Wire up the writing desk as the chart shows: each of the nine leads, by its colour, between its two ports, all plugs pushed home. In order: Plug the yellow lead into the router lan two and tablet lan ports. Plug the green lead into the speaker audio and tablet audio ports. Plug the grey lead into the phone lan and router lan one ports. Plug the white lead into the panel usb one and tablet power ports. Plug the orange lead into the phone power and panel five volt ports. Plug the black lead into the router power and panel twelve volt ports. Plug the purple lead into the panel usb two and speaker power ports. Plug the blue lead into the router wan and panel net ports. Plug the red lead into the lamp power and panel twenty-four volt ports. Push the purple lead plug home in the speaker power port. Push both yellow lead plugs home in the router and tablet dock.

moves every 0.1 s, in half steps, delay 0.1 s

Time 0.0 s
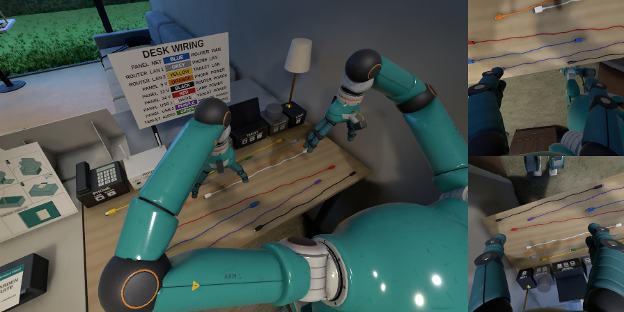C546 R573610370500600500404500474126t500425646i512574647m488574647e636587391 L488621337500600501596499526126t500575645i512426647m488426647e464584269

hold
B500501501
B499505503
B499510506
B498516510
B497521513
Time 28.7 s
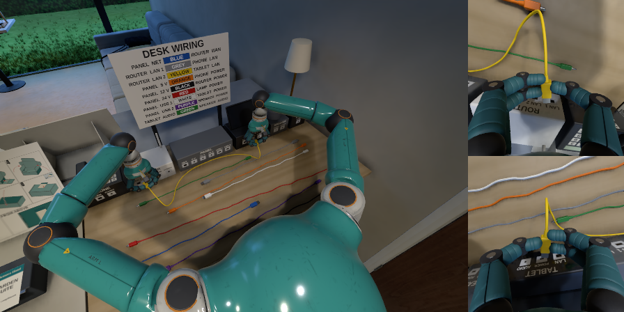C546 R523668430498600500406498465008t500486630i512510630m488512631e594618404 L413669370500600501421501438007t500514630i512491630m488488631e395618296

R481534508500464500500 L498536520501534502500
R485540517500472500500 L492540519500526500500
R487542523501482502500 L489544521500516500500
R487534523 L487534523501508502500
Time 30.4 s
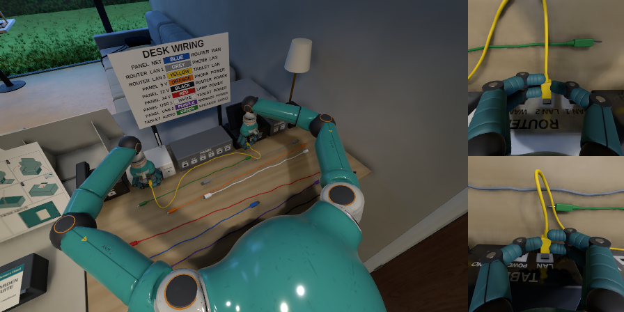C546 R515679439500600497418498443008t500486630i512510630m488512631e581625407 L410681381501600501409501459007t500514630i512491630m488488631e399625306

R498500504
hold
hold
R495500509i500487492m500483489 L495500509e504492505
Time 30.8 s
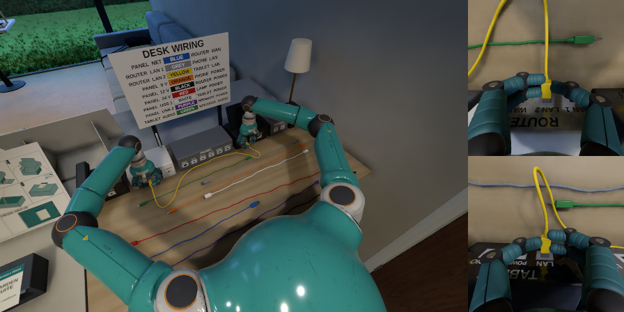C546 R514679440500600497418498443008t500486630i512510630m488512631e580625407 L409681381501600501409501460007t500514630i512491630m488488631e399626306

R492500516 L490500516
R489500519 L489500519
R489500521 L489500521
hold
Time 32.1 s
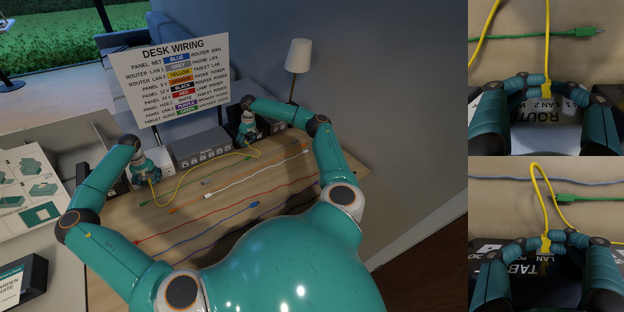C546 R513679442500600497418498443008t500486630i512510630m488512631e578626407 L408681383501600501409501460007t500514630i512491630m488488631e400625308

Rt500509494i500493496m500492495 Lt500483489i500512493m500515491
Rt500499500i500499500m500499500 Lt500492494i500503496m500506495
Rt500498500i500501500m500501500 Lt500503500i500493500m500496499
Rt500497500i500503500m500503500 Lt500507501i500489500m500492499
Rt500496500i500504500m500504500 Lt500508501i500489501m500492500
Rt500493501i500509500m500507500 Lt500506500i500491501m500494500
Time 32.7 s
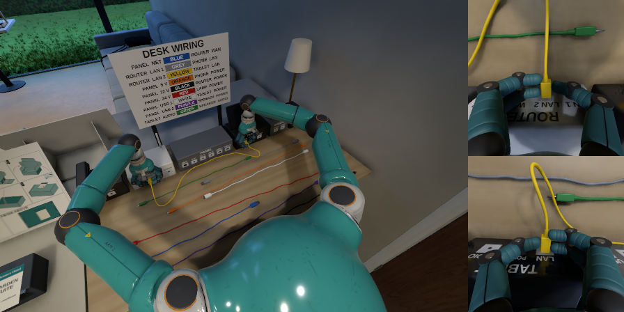C546 R513679442500600497418498442012t500483630i512511630m488514631e578626407 L408681384501600501409501460017t500518630i512484630m488484630e400625308

Rt500496500i500510500 Lt500502499i500497500m500498500
Ri500509500m500504500
Ri500504500m500501499 Lt500499500i500502500
Ri500499500
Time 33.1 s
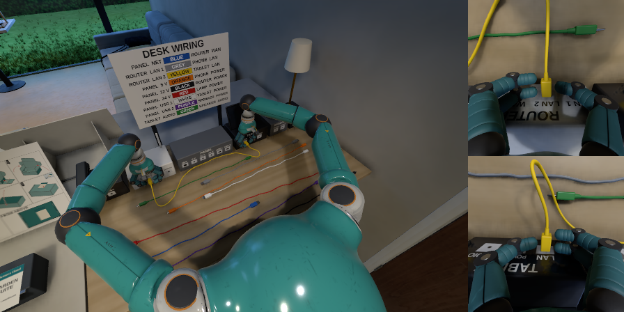C546 R513679442500600497418498443025t500479630i512521630m488520631e578626407 L408681384501600501409501459025t500521629i512479630m488480631e400625308

R502492499i500498500e500490500 L500490497
R502474496e502480499 L500474497
R502464493500506500500 L503462495500496500500
R505464491500516500500t500501500 L505462491500486500500
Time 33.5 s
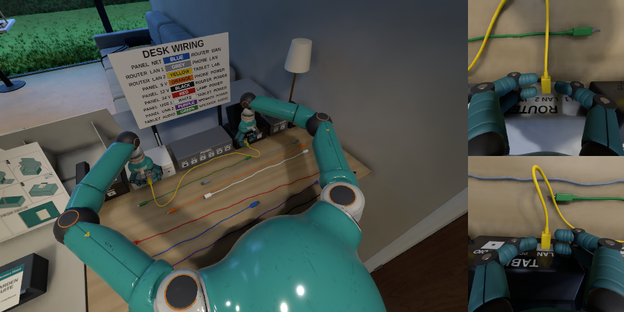C546 R513675442500600497418498443024t500479630i512520630m488519631e578624407 L408678383501600501409501459023t500521630i512481630m488480631e400624308

R507472489500524500500 L506470488500474500500
R505478491502530499500 L505476491500468500500
R503484490502534499500 L504480492499466498500
R503486490500536500500 L504482489499464498500
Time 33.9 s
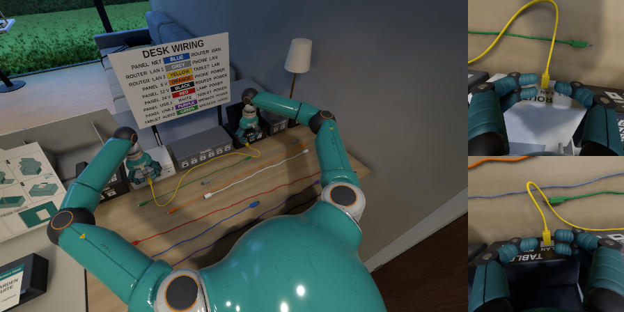C546 R514670440499600498408499460023t500479630i512520630m488519631e580621406 L409671381500600501418501442023t500521630i512481630m488480631e399621306

R503488488500536500500 L502482486500464500500
R502488486500536500500 L499484486500464500500
R500490484500536500500e506498501 L498486484499464498500e496486485
R499494486500536500500e507492499 L496490482499464498500
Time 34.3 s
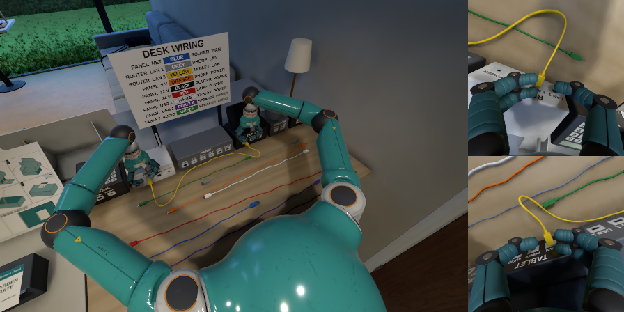C546 R515667437499600498401498486023t500480630i512520630m488519631e582620406 L409668378500600501437501422023t500521630i512481630m488480631e399619304

R498496484502536499500e506488495 L495494481500464500500
R496496482502536499500 L494496479500464500500
R496502482500534500500 L493502478497464500500
R496500482500534500500 L492500481499466498500
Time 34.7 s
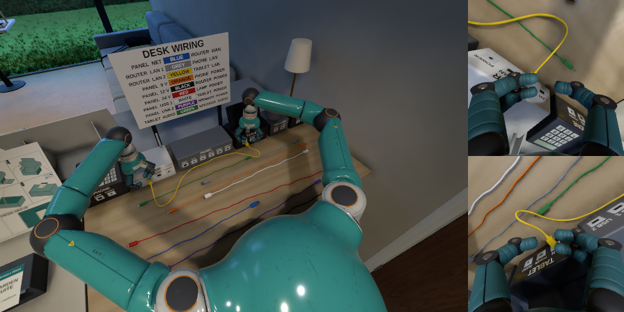C546 R514666433499600499401499514023t500480630i512520630m488519631e583618406 L408666374500600501461501408023t500521630i512481630m488480631e397616300

R498502484500536500500 L492502481500464500500
R498506484500536500500 L494504479500464500500
R496510485500536500500 L495508481499464498500
R497510487499536498500 L495510484499464498500
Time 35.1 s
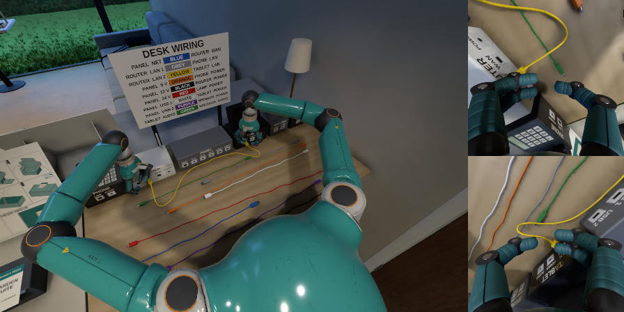C546 R514667430499600500408499539023t500480630i512520630m488519631e584618406 L407667370500600501487501401023t500521630i512481630m488480631e396616296

R499512488499536498500 L495514484500466500500
R499514488500534500500e504496499 L496516485500466500500e496504488
R500516490502534499500 L497516487500464500500
R501514492502536499500 L499516488500464500500
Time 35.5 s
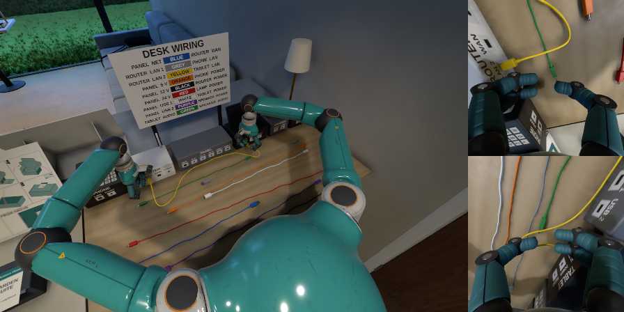C546 R513670427499600500422499562023t500480630i512520630m488519631e585618406 L406670366500600500514500401023t500521630i512481630m488480631e394617292

R501516492500536500500 L497518490500464500500
R501518494500536500500 L498522491499464498500
R499516493500532500500 L500520490499468498500
R500518490500524500500 L499520488500474500500
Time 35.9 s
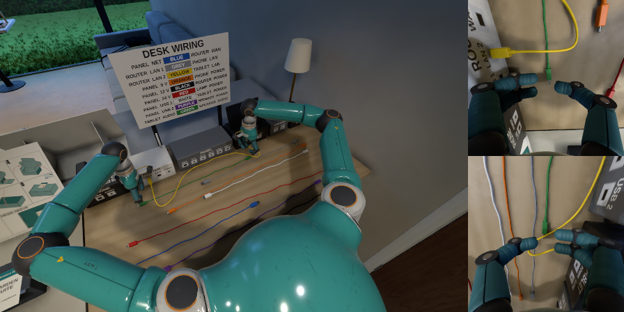C546 R513674426500600500442499581023t500480630i512520630m488519631e585619406 L405674364500600500540500408023t500521630i512481630m488480631e393618290

R501514494500516500500 L498516491500484500500
R500506497
R500502500 L500502500
L500500500500500500500
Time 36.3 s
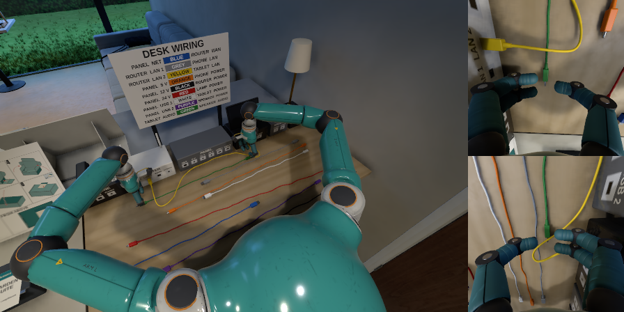C546 R513676424500600500450500587023t500480630i512520630m488519631e586620406 L405677363500600500549500413023t500521630i512481630m488480631e393619288

hold
R492504496 L500506500
R478514492 L500518500
R473528488 L498530501
R477536490499502498500 L498538501
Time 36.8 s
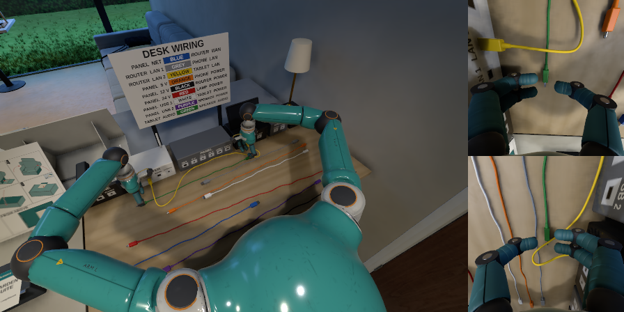C546 R511677424500600500450500586023t500480630i512520630m488519631e584621406 L405679363500600500549500413023t500521630i512481630m488480631e393620288

R492538496 L500538500
R507536505 L502534499
R517528509 L501526502e500500503
R523516513e520498497 L500520500e500500503
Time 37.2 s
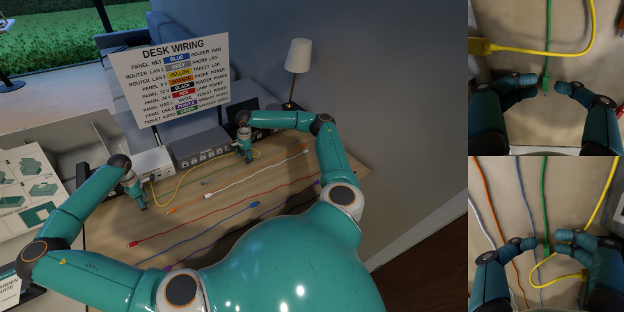C546 R509685423500600500450501587023t500480630i512520630m488519631e581625407 L405687363500600500549500413023t500521630i512481630m488480631e392623289

R519506511 L500512500
R509500505
L500502500
hold
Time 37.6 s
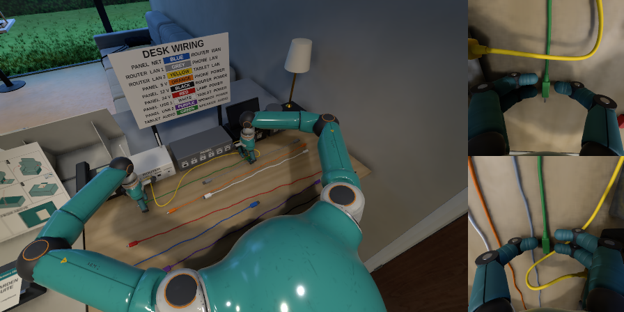C546 R513687425500600500450500587023t500480630i512520630m488519631e584625406 L405689363500600500549500413023t500520629i512481630m488480630e392623289

Rt500499500
Rt500505500i500495500m500495500 Lt500496500i500505500m500505500
R500502500
Ri500495500m500495500 L500500500t500496500i500505500m500505500
Rt500503500i500495500m500495500 Lt500497500i500505500m500505500
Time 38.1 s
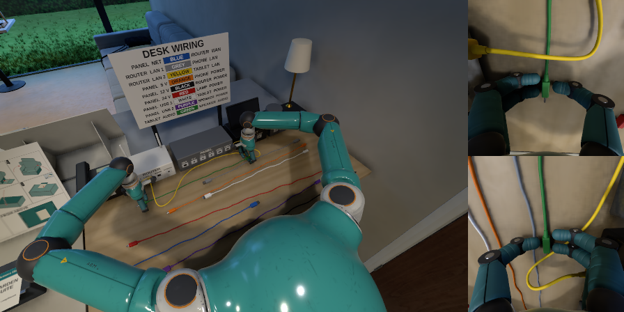C546 R513687425500600500450500587015t500483630i512516630m488516631e585625406 L405689363500600500549500413016t500517629i512484631m488484630e392623289

Rt500503500i500495500m500495500 Lt500497500i500505500m500505500
Ri500495500m500495500 Lt500497500i500505500m500505500
Rt500503500i500495500m500495500 Lt500496500i500505500m500505500
Rt500499500i500495500m500500499 Lt500501500i500502500m500505500
